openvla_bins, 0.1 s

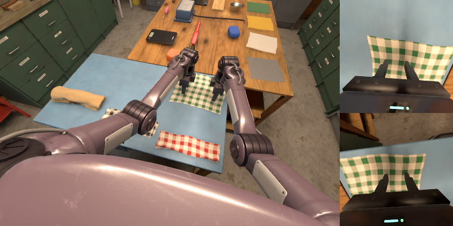R 244 -96 759, 0 52 85, -30 82 -50, 45. L 84 -139 786, 0 52 85, 29 -81 50, 45. Base. Camera 1517, 0 -51 -86

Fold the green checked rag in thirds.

128 128 128 128 128 128 104 128 128 128 128 128 128 105 128 128 128
